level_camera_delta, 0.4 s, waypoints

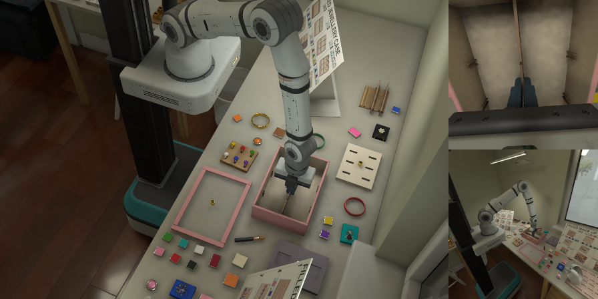R 203 1250 778, -1 100 0, 92 1 -39, 3. Base. Camera 1279, 0 80 60, 100 0 0

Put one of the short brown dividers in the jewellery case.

R500502500500500500513 B500500500
